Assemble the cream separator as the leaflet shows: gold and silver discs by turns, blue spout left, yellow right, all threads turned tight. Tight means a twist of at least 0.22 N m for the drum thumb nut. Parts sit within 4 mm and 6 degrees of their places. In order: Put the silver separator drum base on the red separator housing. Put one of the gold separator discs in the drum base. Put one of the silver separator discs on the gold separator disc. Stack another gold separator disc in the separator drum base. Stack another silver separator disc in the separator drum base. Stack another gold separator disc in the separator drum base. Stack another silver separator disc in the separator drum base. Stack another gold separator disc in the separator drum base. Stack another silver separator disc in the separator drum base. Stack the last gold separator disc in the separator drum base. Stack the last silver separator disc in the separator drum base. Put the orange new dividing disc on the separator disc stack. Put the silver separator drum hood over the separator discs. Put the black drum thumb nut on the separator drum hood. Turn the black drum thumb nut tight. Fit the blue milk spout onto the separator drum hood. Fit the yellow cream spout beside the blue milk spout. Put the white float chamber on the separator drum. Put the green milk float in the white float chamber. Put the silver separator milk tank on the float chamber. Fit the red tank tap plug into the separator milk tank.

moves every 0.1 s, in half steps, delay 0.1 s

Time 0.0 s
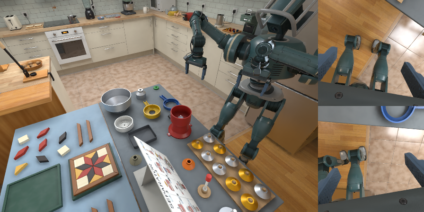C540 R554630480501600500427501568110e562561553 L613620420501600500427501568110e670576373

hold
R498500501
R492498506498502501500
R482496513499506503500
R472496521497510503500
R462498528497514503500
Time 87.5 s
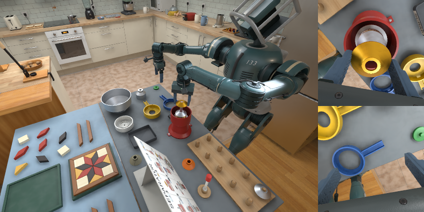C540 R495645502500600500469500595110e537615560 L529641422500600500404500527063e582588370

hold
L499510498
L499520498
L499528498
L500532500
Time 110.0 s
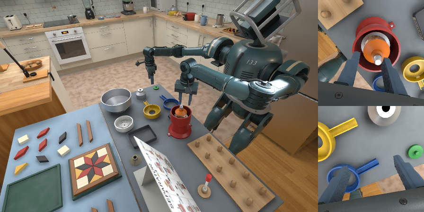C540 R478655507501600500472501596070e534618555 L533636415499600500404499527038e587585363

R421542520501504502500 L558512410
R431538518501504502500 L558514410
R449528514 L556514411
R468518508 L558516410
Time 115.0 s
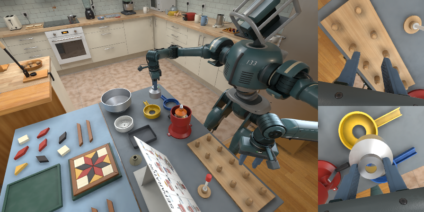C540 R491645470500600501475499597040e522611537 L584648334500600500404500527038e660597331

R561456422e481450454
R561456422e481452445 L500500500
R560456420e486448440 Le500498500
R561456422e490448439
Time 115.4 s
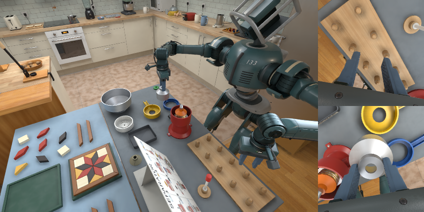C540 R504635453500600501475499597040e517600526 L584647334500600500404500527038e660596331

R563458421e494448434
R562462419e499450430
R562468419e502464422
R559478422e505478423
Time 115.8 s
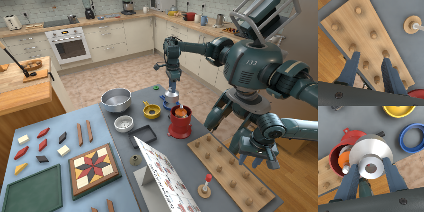C540 R518627436500600501475499597040e516589511 L584648334500600500404500527038e660596331

R554488431
R540494449
R525496469
R511498486
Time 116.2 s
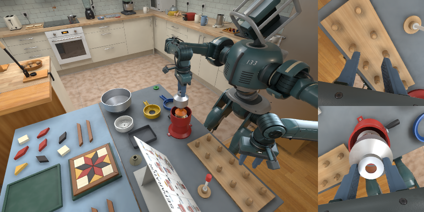C540 R528624423500600501475499597040e517585496 L584648334500600500404500527038e660596331

hold
hold
hold
R499512503
R498524505
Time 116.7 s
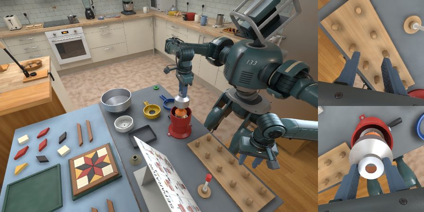C540 R529624422500600500475500597040e518585494 L584647334500600500404500527038e660596331

R497542503
R498556501
R500562500
R500556500
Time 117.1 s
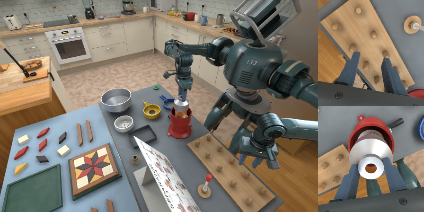C540 R528633422500600500475500597040e517590496 L584647334500600500404500527038e660596331

R498544501
R500534500e499510503
R500530500
R500528500
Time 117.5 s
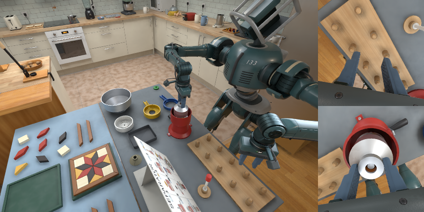C540 R528643422500600500475500597040e516595496 L584648334500600500404500527038e660596331

R500526500
R500518500500500500510
R500508500
hold
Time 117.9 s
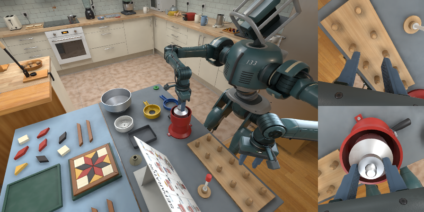C540 R528649422500600500475500597044e516597496 L584647334500600500404500527038e660596331

hold
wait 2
R500488500
R500472500
R502448499
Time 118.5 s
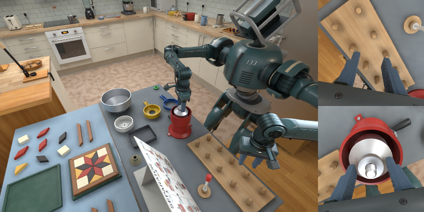C540 R528648422500600500475500597050e516597496 L584647334500600500404500527038e660596331

R502434499
R501442497
R501462497
R502482499
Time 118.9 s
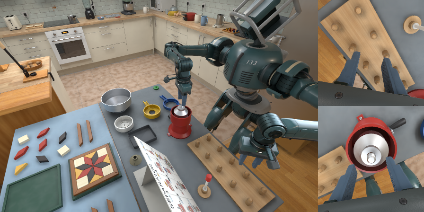C540 R529636422500600500475500597050e516591496 L584647334500600500404500527038e660596331

hold
hold
hold
B503501500
B515504500
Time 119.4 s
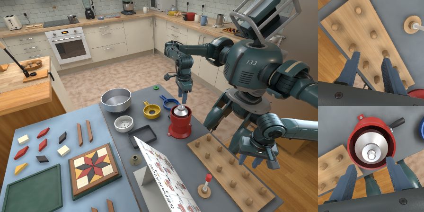C540 R529634422500600500475500597050e517590495 L584647334500600500404500527038e660596331

B531509500
B544512500
R496504495 B549514500
B547513500
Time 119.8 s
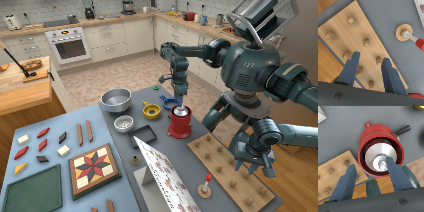C540 R521634414500600500475500597050e508590487 L576647326499600500404499527038e651596323

B538511500
B524506500
hold
hold
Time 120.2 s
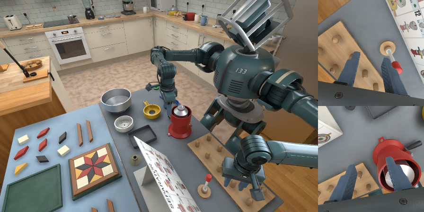C540 R508634401500600501475499597050e496590474 L563648313500600500404500527038e639596310

hold
hold
hold
hold
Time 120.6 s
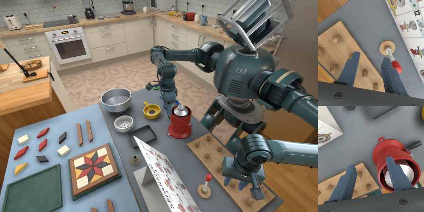C540 R508634402500600500475500597050e496590475 L564647314500600500404500527038e639596311

R497508497500492500500
R490518493500484500500
R483530488500474500500
R478536486500466500503
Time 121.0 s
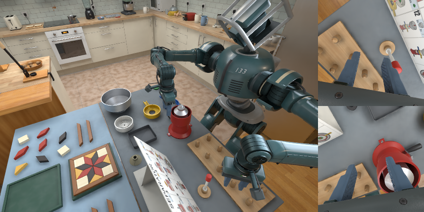C540 R507636401500600500470500595050e496591474 L564647314500600500404500527038e639596311

R475540485500462500500
R475540485500462500500
R477540484500462500500
R477540484498462501500
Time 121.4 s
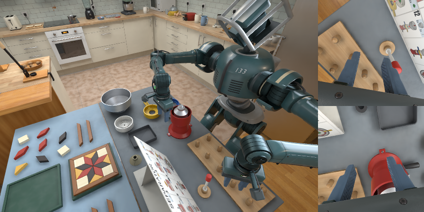C540 R502644398500600501445500584053e496596472 L564647314500600500404500527038e639596311

R477540484500462500500
R475538485501462502500
R477540484501462502500
R477540484500462500500
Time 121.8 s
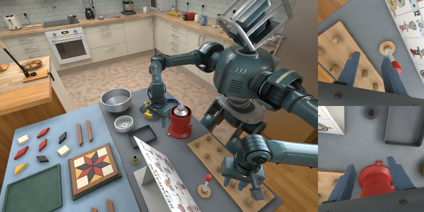C540 R497653394500600501424500565053e496601469 L564647314500600500404500527038e639596311

R475540485498462501500e504514485
R475538485498462501500e504508485
R477540484500462500500e506514480
R477540484500462500500
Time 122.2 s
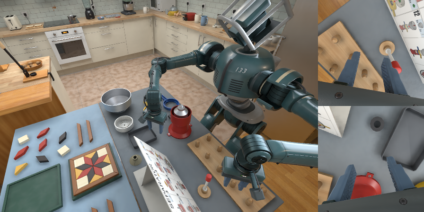C540 R492662391500600500408500540053e497604466 L564647314500600500404500527038e639596311

R477538484500462500500
R476538487500464500500
R477540484500462500500
R477540484498462501500
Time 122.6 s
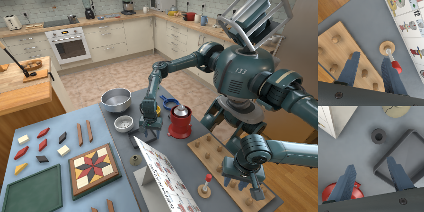C540 R487670387500600500401500513053e499608461 L564647314500600500404500527038e639596311

R477540484498462501500
R478538486500464500500
R482532489500470500500
R488522492501478502500
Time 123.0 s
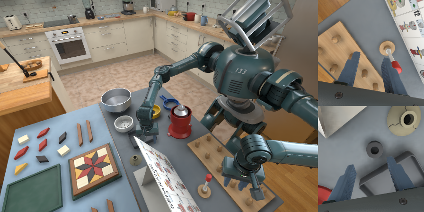C540 R482679384501600500401500485053e502613456 L564647314500600500404500527038e639596311

R493510494
hold
hold
hold
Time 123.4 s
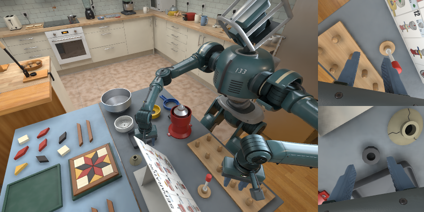C540 R480682383500600500403500475053e504614453 L564647314500600500404500527038e639596311

R499508503
R499518503
R498532501
R500542500
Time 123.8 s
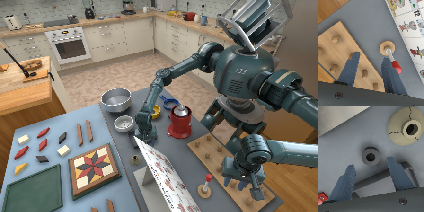C540 R480685383500600500403500476053e504615453 L564647314500600500404500527038e639596311

R502542499
R500536500
R500524500
R500516500500500500474e504500494
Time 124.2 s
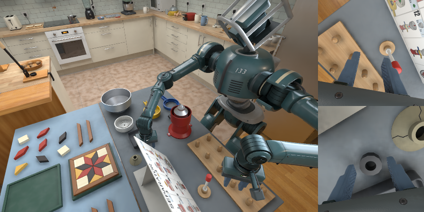C540 R480693383500600500403500476053e506620451 L564647314500600500404500527038e639596311

R500508500
hold
hold
hold
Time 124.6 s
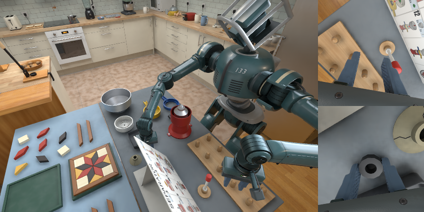C540 R480694383500600500403500476037e507620451 L564647314500600500404500527038e639596311

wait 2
R503488501500498500500
R504474505500496500500
R511450510500492500500
R522432519499486498500
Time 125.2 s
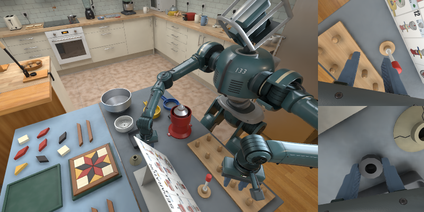C540 R481692383500600500403500474037e505618452 L564647314500600500404500527038e639596311

R535422528499478498500
R546422538500472500500
R555426543500466500500e475458560
R559432548502464499500e480460553
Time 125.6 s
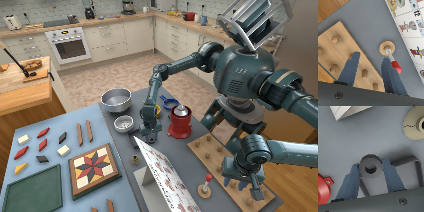C540 R488676389499600499408499460037e499611463 L564647314500600500404500527038e639596311

R559436548502464499500e485462549
R558436546502464499500
R557434549502464499500
R557434549502464499500
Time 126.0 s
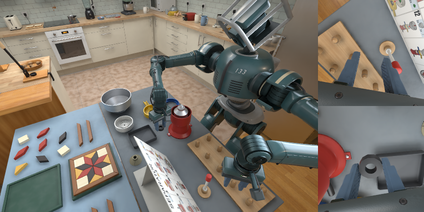C540 R500661399499600499422499437037e495603475 L564648314500600500404500527038e639597311

R558438546501464497500
R558440546501464497500
R558446546502464499500
R558456546502464499500
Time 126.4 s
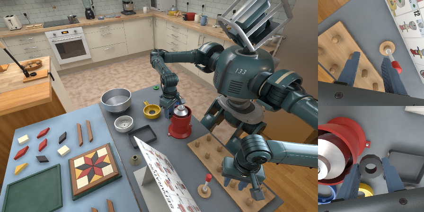C540 R513648410500600499442499419037e495597483 L564647314500600500404500527038e639597311

R556470545502464499500
R553480544502466499500e500488520
R542490534500474500500e500490515
R527496521500482500500e501492511
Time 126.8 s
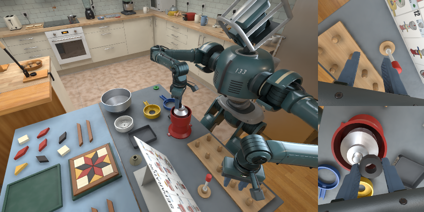C540 R525640420500600500465500406037e495593488 L564647314500600500404500527038e639596311

R513500509
hold
hold
hold
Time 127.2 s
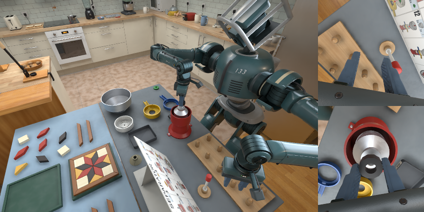C540 R529640422500600500473500404037e495592489 L564647314500600500404500527038e639597311

R500508500
R498514501
R498518501
R500520500
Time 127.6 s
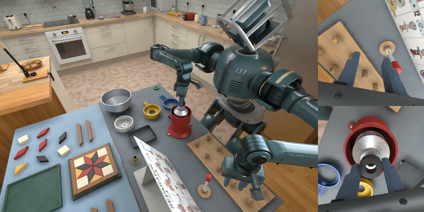C540 R529641423500600500473500404037e495593489 L564647314500600500404500527038e639597311

R499518498
R500512500
R500506500
hold
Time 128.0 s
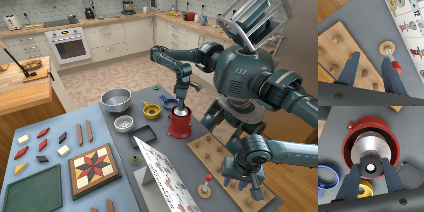C540 R528645423500600500473500404037e495595489 L564647314500600500404500527038e639597311

hold
R500504500500544500500
R500504500499590498500
R500504500499608498500
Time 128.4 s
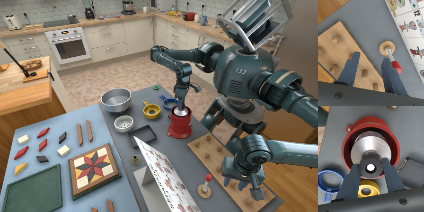C540 R528645423500600500453500412037e495595489 L564647314500600500404500527038e639597311

R499504498500608500500e500490500
R499504498498610501500
R499504498498610501500
R499504498497610499500
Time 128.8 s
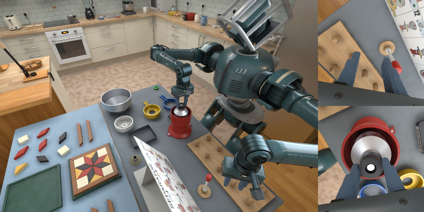C540 R529645423500600500404500473037e495593490 L564647314500600500404500527038e639596311

R499502498498610501500
R499502498498610501500e501488502
R497502499498610501500
R497502499498610501500
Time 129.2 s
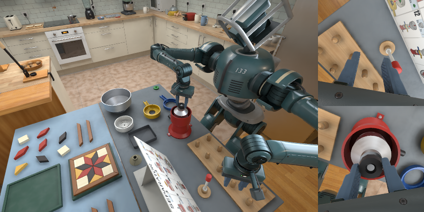C540 R529645423500600500414500551037e495592490 L564647314500600500404500527038e639596311

R497502499500608500500
R497502499500608500500e501486502
R497502499498610501500
R497502499498610501500
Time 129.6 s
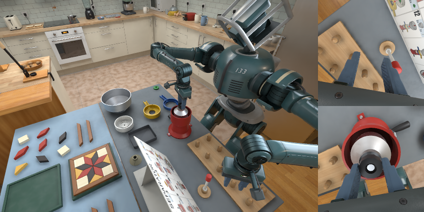C540 R529645422500600500477500597037e495590490 L564647314500600500404500527038e639596311

R497502499498610501500
R497502499498610501500
R498502501498602501500e502488504
R498502501498564501500
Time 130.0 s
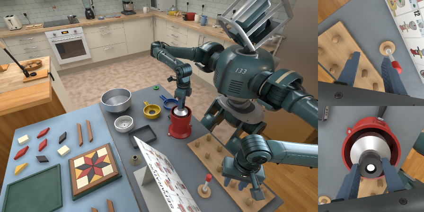C540 R529645422500600500555500584037e495588490 L564647314500600500404500527038e639596311

R498502501498524501500
hold
R497502499
R497502499501500502510
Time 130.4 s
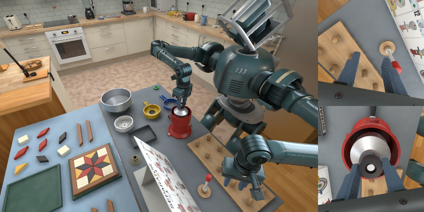C540 R529645423500600500570500572037e495587490 L564647314500600500404500527038e639596311

R497500499501500502508
R498498501500492500500
R500498500500452500500
R500500500500412500500
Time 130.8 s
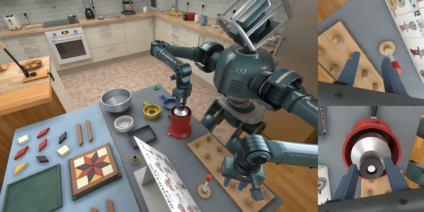C540 R528645423500600500565500576045e495587490 L564647314500600500404500527038e639596311

R500500500500394500500
R500500500500392500500e500504500
R500500500501390502500
R500500500501390502500
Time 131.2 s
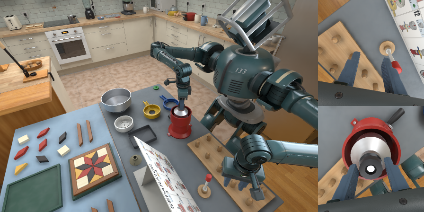C540 R528645422500600500493500600045e495589490 L564647314500600500404500527038e639596311

R500500500500390500500
R500500500500390500500
R500500500500390500500e500504500
R500502500503390501500
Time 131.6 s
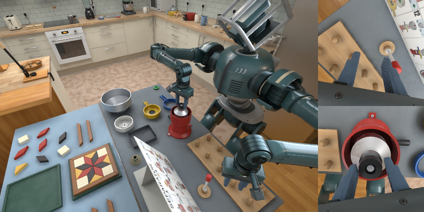C540 R528645422500600499422500562045e495592490 L564647314500600500404500527038e639596311

R500500500501390502500
R500500500500390500500
R500500500500390500500
R500500500501390502500
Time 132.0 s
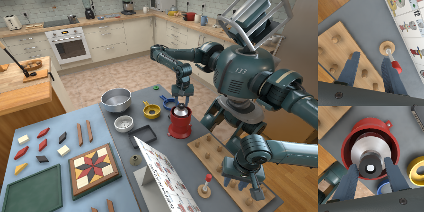C540 R528645422500600500401500485045e495593490 L564647314500600500404500527038e639596311

R500500500501390502500e499504498
R500500500503390501500
R500500500502390499500
R500500500500390500500
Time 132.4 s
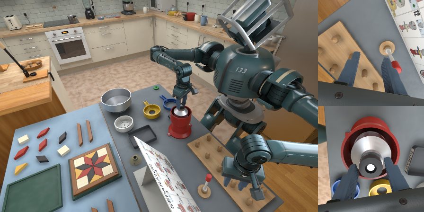C540 R528645422500600500444500417045e494595489 L564647314500600500404500527038e639596311

R500500500500390500500e500504500
R500500500501390502500
R500500500501390502500
R500500500500390500500
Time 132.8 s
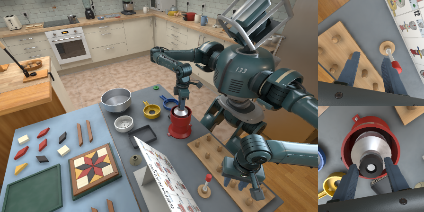C540 R528645422500600500522500402045e494596489 L564647314500600500404500527038e639596311

R500500500500390500500
R500500500500390500500e500500500 Le498500501
R500500500501390502500
R500500500501390502500
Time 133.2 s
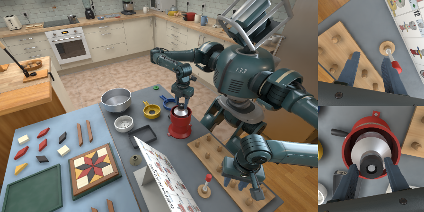C540 R528645422500600500587500450045e494598489 L564647314500600500404500527038e639596311

R500500500500390500500
R500502500502398499483
R500502500500436500500
R500502500500484500500
